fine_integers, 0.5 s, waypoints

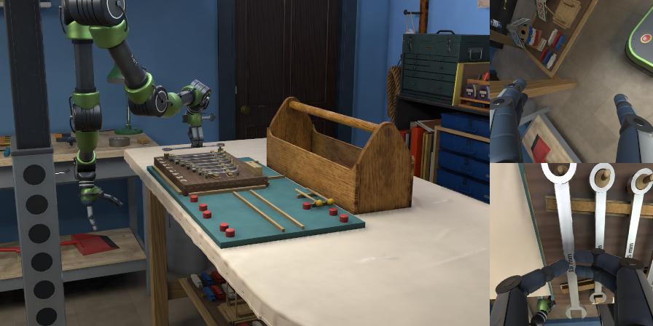R 491 264 1046, 1 0 -100, 0 -100 0, 6, tips 0 -12 129, 12 11 131, -12 11 131. L 161 452 744, 54 2 -84, -74 -47 -49, 126, tips 0 75 145, 12 -74 147, -12 -74 147. Base. Camera -150 -1919 1528, 35 91 -23, 93 -36 0
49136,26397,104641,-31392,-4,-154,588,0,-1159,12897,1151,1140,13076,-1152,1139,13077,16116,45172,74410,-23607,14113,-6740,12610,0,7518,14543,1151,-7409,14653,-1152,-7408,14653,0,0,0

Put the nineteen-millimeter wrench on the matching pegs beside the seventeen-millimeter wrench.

49116,26323,103136,-31378,-17,-214,0,0,-348,12392,1151,466,12745,-1152,444,12620,16109,45169,74418,-23608,14113,-6741,12610,0,7519,14542,1152,-7410,14652,-1151,-7410,14652,-7,2,2
